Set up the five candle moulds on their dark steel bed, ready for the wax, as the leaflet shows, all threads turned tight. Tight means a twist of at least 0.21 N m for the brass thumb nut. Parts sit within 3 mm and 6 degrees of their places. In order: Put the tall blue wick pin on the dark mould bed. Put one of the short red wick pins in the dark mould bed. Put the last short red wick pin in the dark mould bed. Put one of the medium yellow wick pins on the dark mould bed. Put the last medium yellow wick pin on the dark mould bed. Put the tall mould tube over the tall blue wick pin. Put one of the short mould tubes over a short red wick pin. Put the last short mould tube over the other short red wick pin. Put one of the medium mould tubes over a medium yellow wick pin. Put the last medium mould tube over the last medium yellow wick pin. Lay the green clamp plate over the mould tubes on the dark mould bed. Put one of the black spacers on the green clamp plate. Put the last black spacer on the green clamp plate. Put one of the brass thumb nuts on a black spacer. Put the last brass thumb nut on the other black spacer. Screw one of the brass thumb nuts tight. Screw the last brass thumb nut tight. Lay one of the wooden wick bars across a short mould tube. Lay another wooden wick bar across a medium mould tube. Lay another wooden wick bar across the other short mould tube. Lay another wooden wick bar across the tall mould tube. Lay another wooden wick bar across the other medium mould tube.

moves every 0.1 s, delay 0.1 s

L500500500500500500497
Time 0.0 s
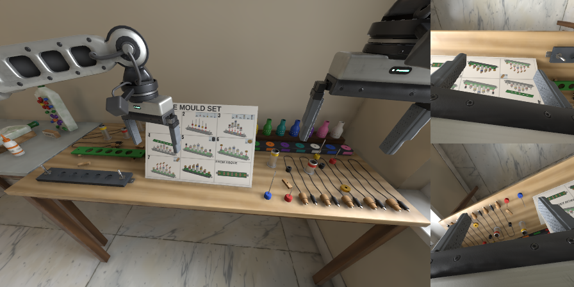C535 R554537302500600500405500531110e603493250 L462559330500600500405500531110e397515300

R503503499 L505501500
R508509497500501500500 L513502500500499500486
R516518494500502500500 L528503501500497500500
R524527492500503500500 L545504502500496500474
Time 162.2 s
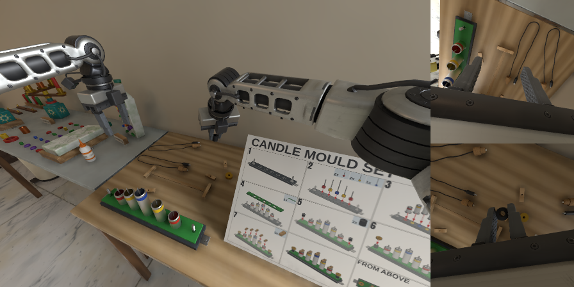C535 R500572362490590542597500524019e554522288 L421562359500600500526500597064e390519293

R499500499 B500500565
L499500500 B500500570
R499500500 B500500574
B500500576
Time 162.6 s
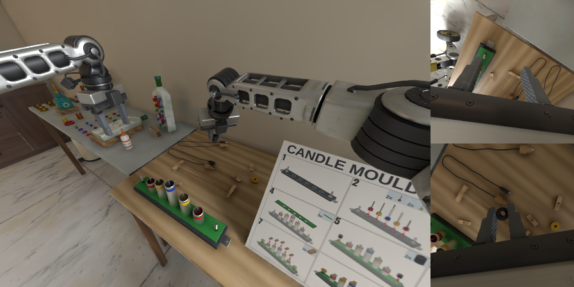C535 R500572362489590542597500525019e556522287 L421562359500600500526500597064e391519294

B500500576
B500500573
B500500569
B500500563
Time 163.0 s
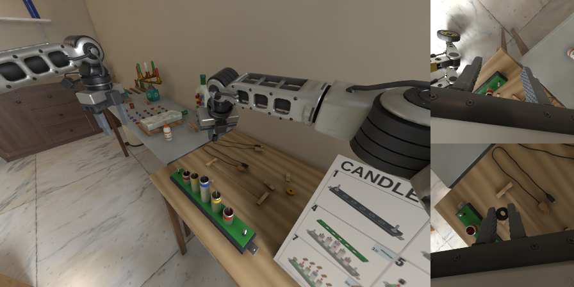C535 R499572362490590542597500525019e555522287 L421562359500600500526500597064e391519294

B500500555
B500500547
R501499500 B500500537
L501500500 B500500526
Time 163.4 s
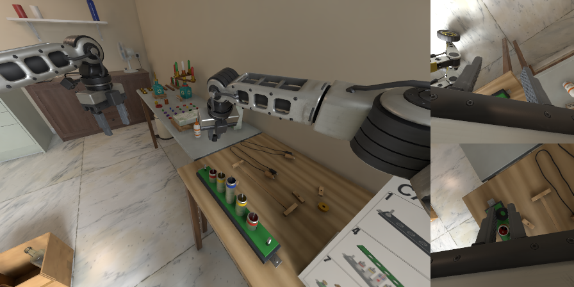C535 R499572362490590542597499525019e555522287 L421562359500600500526500597064e391519294

R502500500 B500500514
L502500501
hold
hold
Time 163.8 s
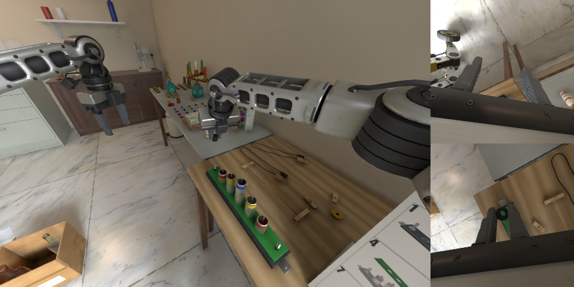C535 R500572362489590542597499525019e556522287 L421562359500600500526500597064e391519295

R500500500
hold
hold
R500508498
R499518496
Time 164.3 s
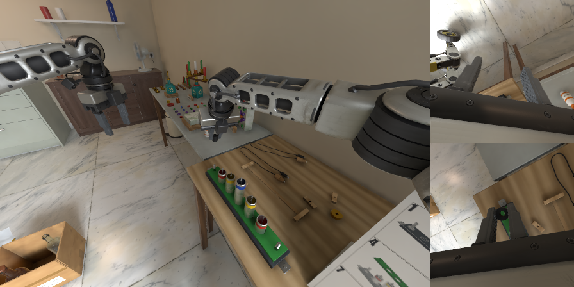C535 R500572362489590542597500525019e556522287 L421562359500600500526500597064e391519295

R499530495
R500538494500501500500
R500533496
R500523498
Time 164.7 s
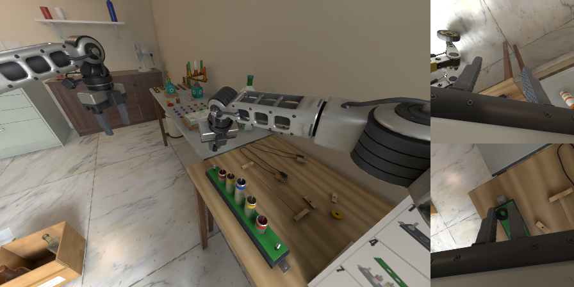C535 R500584360490590542597500525019e558527287 L421562359500600500526500597064e391519295

R500511499
R499503500
hold
hold
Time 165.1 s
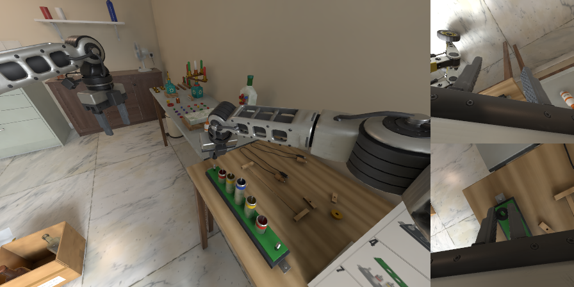C535 R500590359490590542597500524019e558530288 L421562359500600500526500597064e391519295

R500508500
R500517500
R500520500
R500517500
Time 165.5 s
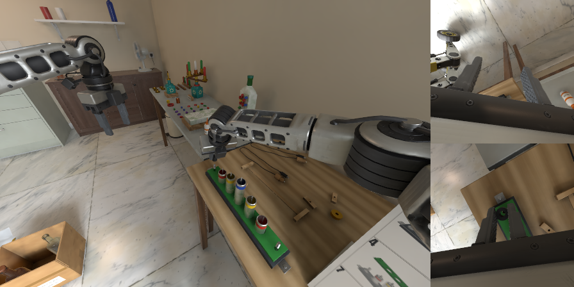C535 R500594359490590542597500524019e557533288 L421562359500600500526500597064e391519295

R500513499
R500509500
hold
hold
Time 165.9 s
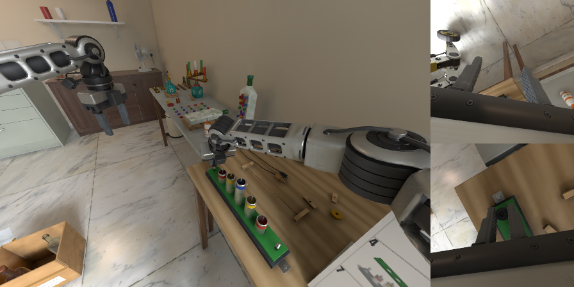C535 R500600359490590542597500524019e557536288 L421562359500600500526500597064e391519295

hold
R500500500
R500501500
R500507500
R500513500
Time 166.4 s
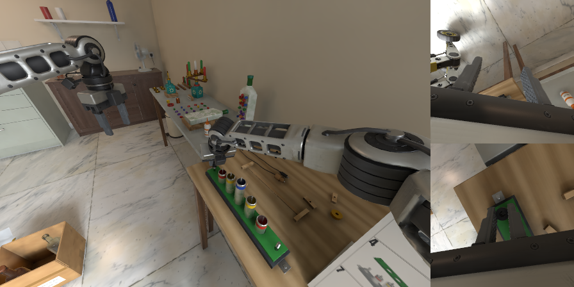C535 R500601359490590542597500524019e557536288 L421562359500600500526500597064e391519295

R500515500
R500514500
R500509500
hold
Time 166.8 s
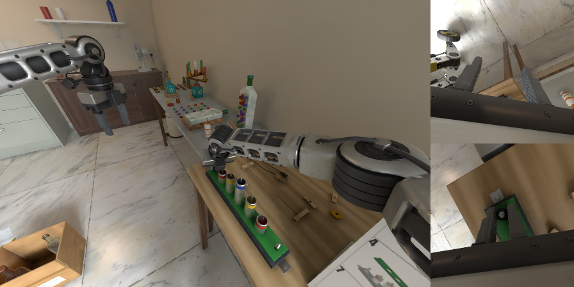C535 R500607359490590542597500524019e556539288 L421562359500600500526500597064e391519295

hold
R500501500500500500512
hold
hold
hold
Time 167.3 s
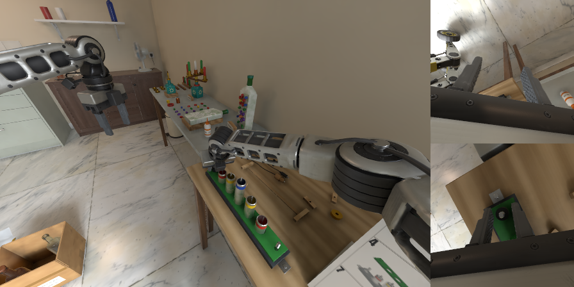C535 R500608359490590542597500524031e556540288 L421562359500600500526500597064e391519295

R500498500
R500491500
R500482500
R500468500
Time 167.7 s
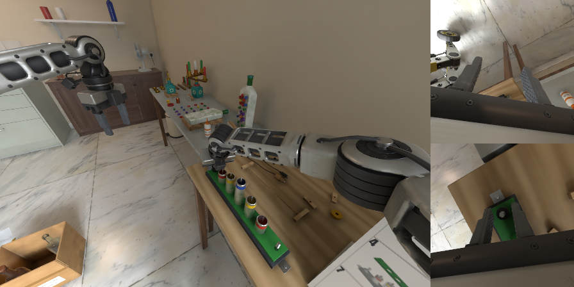C535 R500605359490590542597500524031e556539288 L421562359500600500526500597064e391519295

R501456500
R505449497499500500500
R511448494
R523453489498500500500
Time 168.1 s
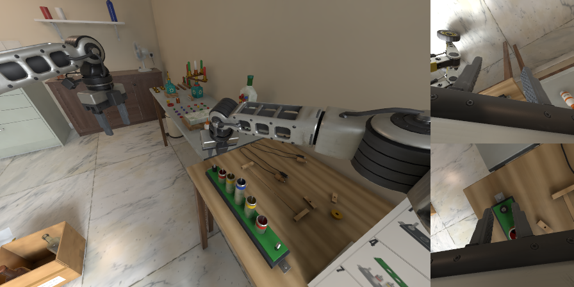C535 R500588359490590542597500524031e559529287 L421562359500600500526500597064e391519295

R534460483496500499500
R545472478495500499500
R553483475495500499500
R557492472495500499500
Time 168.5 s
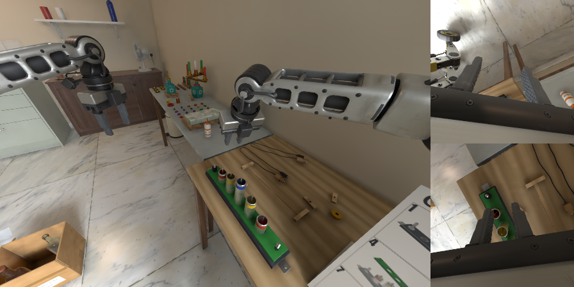C535 R518570350490592537597500524031e574519283 L421562359500600500526500597064e391519295

R558497471494500498500e549493473
R559498471494500498500
R559498471494500498500
R559498471494500499500
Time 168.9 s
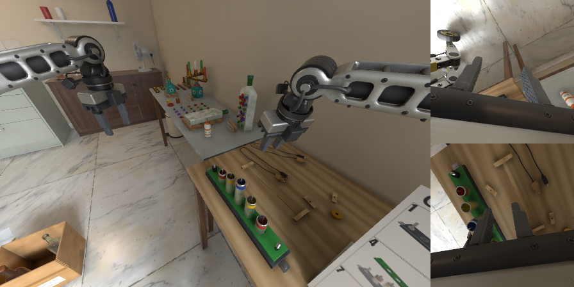C535 R543567337493595530597500524031e596516272 L421562359500600500526500597064e391519295

R559498470494500499500
R559499470494500498500
R559498471494500498500
R559498471494500498500
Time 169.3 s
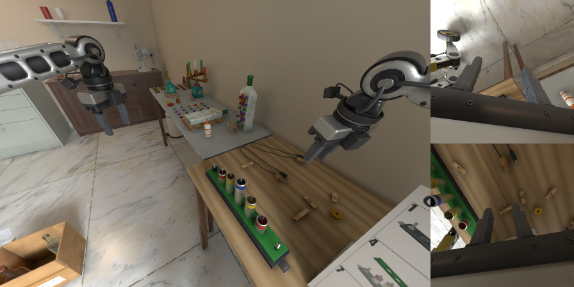C535 R569566324494597522597500525031e612517255 L421562359500600500526500597064e391519295

R558498471494500498500e520503463
R558497471494500499500e517502462
R558497471494500499500
R558497471495500498500
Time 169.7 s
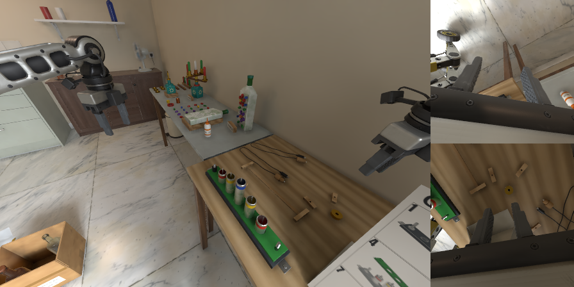C535 R591564312496599515597500525031e622519238 L421562359500600500526500597064e391519295

R558497471495501498500
R558496471494501498500
R557496472494500498500
R554497474495500498500
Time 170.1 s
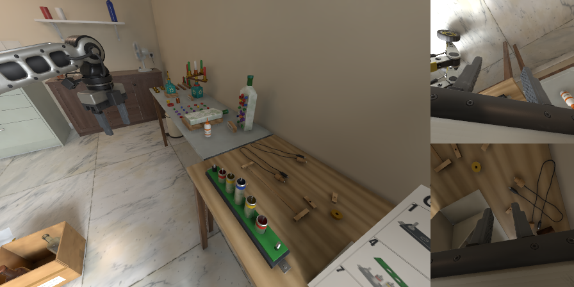C535 R620563298498600506597500524031e626522225 L421562359500600500526500597064e391519295

R548497476496500498500
R535498483497500499500
R522499490498500499500e500497497
R510499496
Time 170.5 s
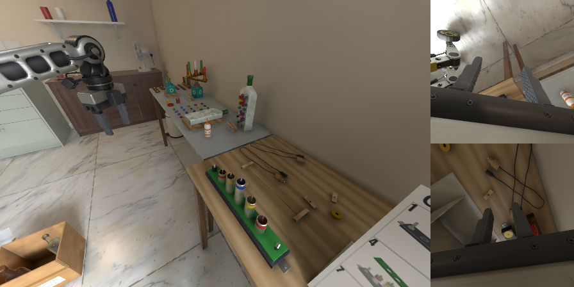C535 R638562288499600501597501524031e626524219 L421562359500600500526500597064e391519295

R503499499
hold
hold
B500500499
B500500493
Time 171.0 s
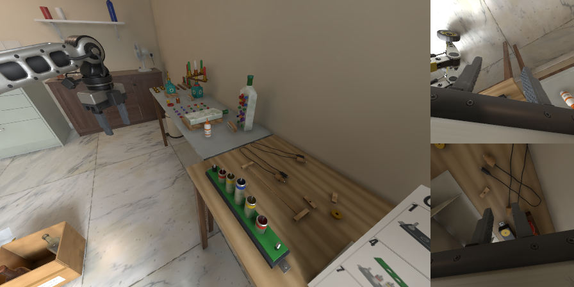C535 R640561287500600500597500524031e626523218 L421562359500600500526500597064e391519295

B500500481
R500501499 L501500500 B500500468
B500500456
R501500499 L501500500 B500500446
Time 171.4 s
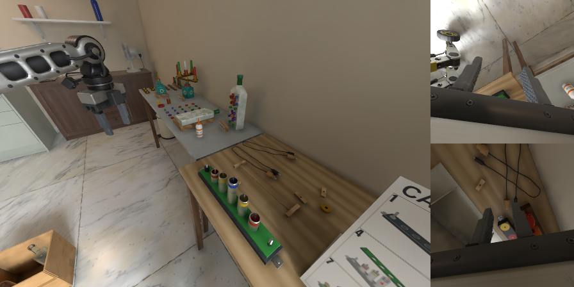C535 R640562287500600500597500524031e626523221 L421562359500600500526500597064e390519293

L501500501 B500500437
B500500431
R500500499 B500500428
B500500427
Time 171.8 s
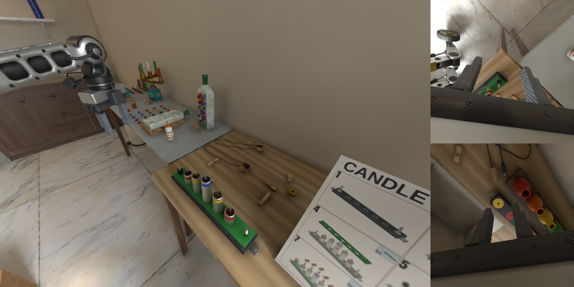C535 R640562287500600500597500524031e626523222 L422562359500600500526500597064e389519292

B500500428
B500500431
B500500437
B500500446
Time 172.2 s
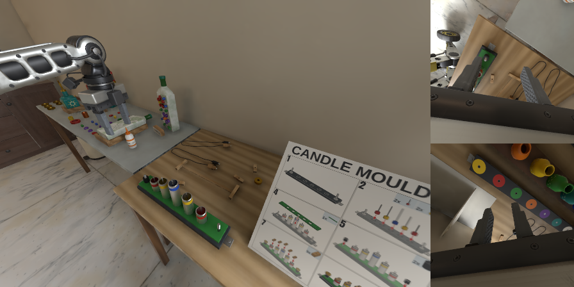C535 R640561287500600500597500524031e626523221 L422562359500600500526500597064e389519292

R500500501 B500500457
R500500501499500500500 B500500469
R499500501 L499500499 B500500482
hold
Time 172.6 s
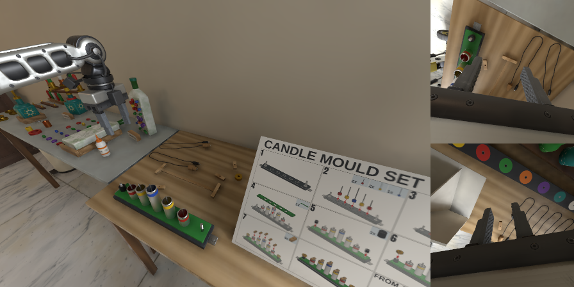C535 R640562287500600500597500524031e626523218 L422562359500600500526500597064e391519295

R499500501
L499500500
hold
hold
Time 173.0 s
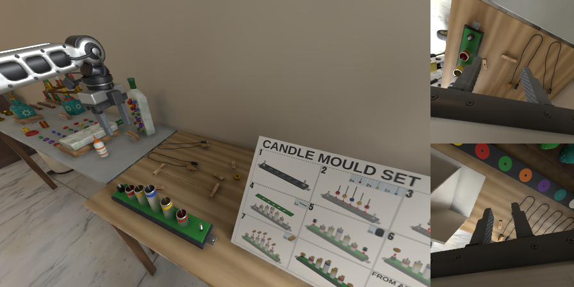C535 R640562287500600500597500524031e626523219 L421562359500600500526500597064e391519295

R502504495500501500500
R504510488500502500503
R508519478500503500500
R511526470500504500500
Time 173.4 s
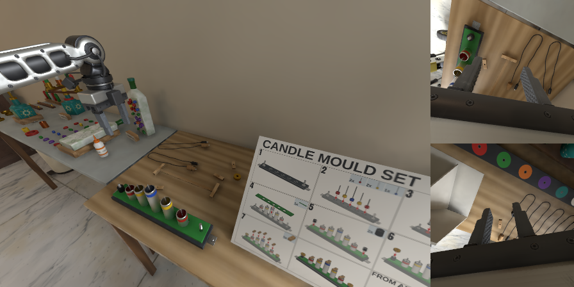C535 R641565284500600500597500523034e627525216 L421562359500600500526500597064e391519295

R513530465500504500500
R513531464500505500504
R513531464500505500500
R513531464500505500500
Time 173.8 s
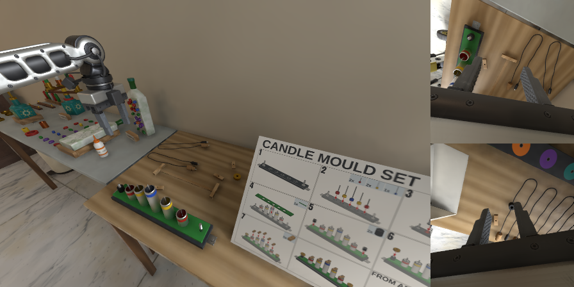C535 R647578268500600500599500515038e626531202 L421562359500600500526500597064e391519295

R512532467500504500500
R510533472500504500500
R507535480
R505534489500501500503
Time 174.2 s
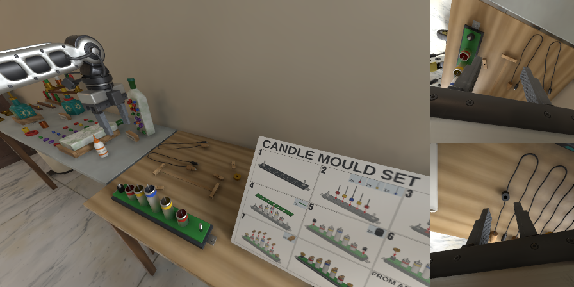C535 R651593255500600500600500509038e623536189 L421562359500600500526500597064e391519295

R502528495500501500500
R500519499
R500509500
hold
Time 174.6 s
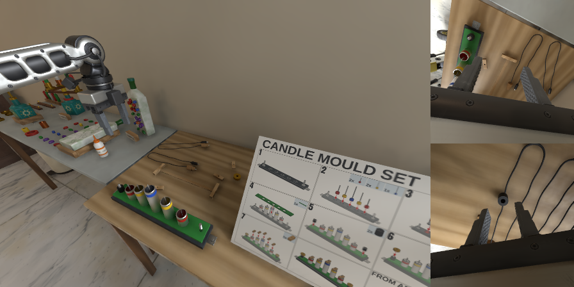C535 R652604253500600500600500508041e623536188 L421562359500600500526500597064e391519295

hold
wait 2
R500507501500500500497
R501515501
R501521500
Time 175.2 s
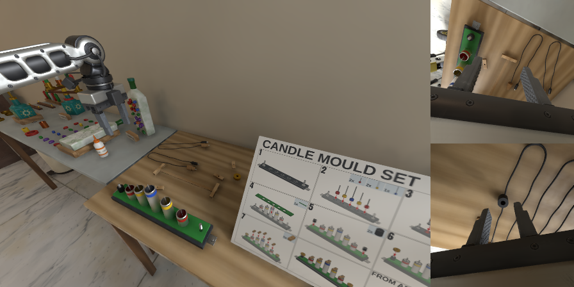C535 R652606253500600500600500508038e623536188 L421562359500600500526500597064e391519295

R501523500
R500518500
R500510501
R500505500
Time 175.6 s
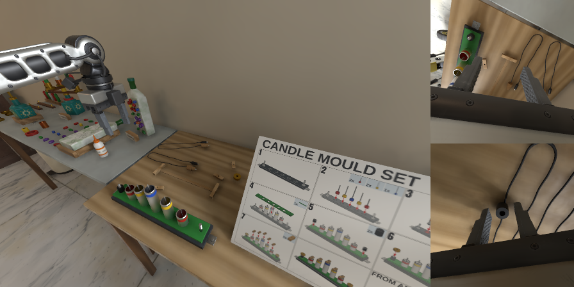C535 R652614253500600500600500508038e624536191 L421562359500600500526500597064e391519295

hold
hold
R500499500500500500462
hold
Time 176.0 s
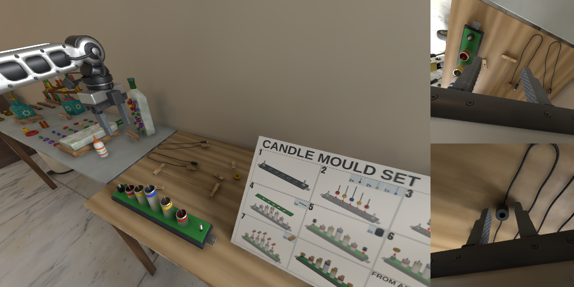C535 R653615253500600500600500508033e624536191 L421562359500600500526500597064e391519295

hold
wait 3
R500492500
R500481500
R500467500
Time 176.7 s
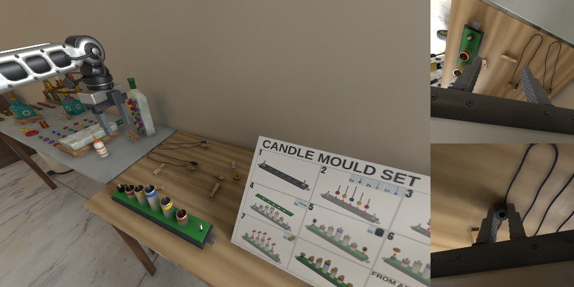C535 R652613253500600500600500508018e624536191 L421562359500600500526500597064e391519295

R500455500
R500448500e497502494
R500446500e498502498
R499446500e500499502
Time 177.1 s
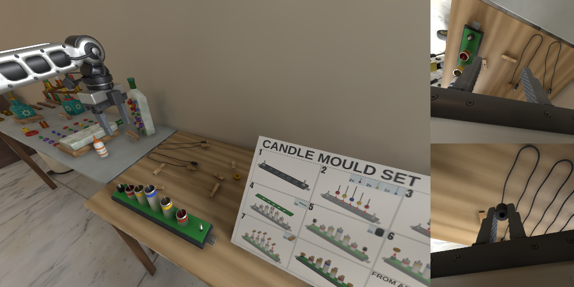C535 R653598253500600500600500508018e623536187 L421562359500600500526500597064e391519295

R496446501e502496506
R488448504500499500500e503496509
R478451507
R464460511500499500500
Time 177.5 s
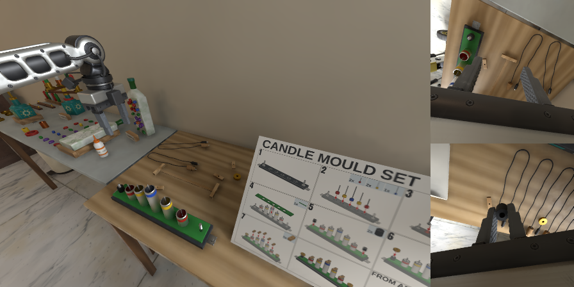C535 R650571254500600500600500509018e623535189 L421562359500600500526500597064e391519295

R451471514500498501500
R443484516499497501500
R439495518499497501500
R437500518500497501500
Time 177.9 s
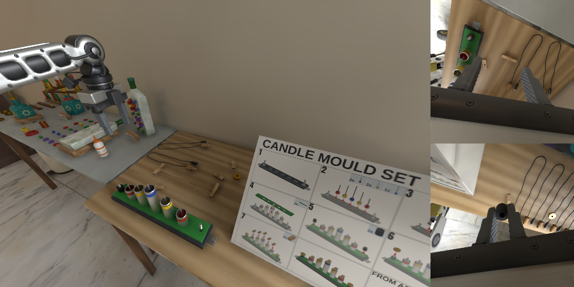C535 R630557260501600500599499512018e625532194 L421562359500600500526500597064e391519295

R436501518500497501500e503487523
R436501519500497501500e503482530
R435501519500497501500
R435502519
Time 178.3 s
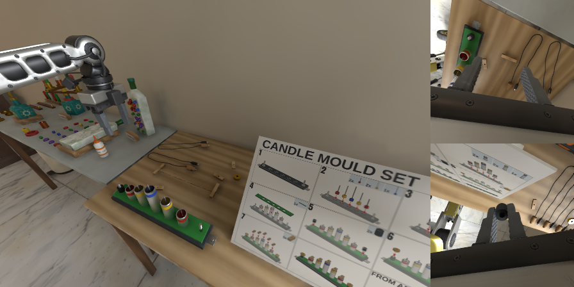C535 R603557268501600500599499517018e627527205 L421562359500600500526500597064e391519295

R435502519500498502500
R435501519500497502500e489476553
R435501518500497501500e482474556
R435501519501497501500e475475557
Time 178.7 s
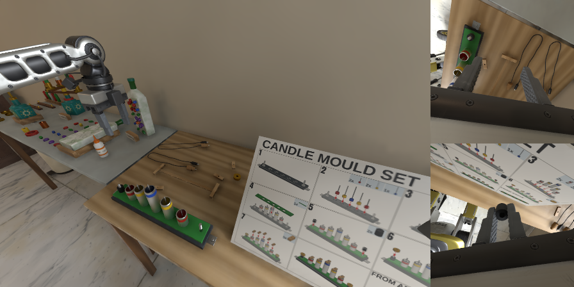C535 R575557276501600500598499520018e624517226 L421562359500600500526500597064e391519295

R435501519501497501500e469478557
R435501519500497502500e461480556
R435501519500497502500
R435501519500498501500
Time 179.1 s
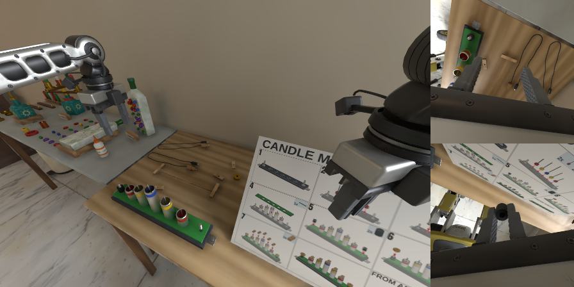C535 R550557283501600500597498525018e611507252 L421562359500600500526500597064e391519295

R435501519500498501500
R435502519500497501500
R436503519500497501500
R439510518501498502500
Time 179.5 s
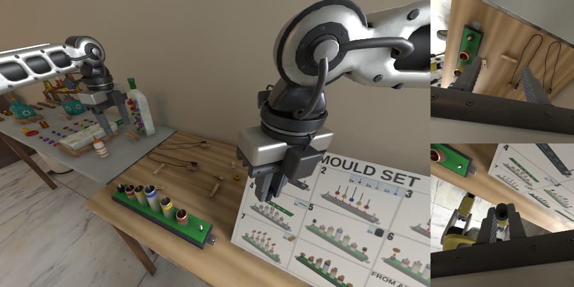C535 R519557292501600500596499529018e587502271 L421562359500600500526500597064e391519295

R445519516501498502500
R457528513500498501500
R468536510
R480540507501499501500e480516509
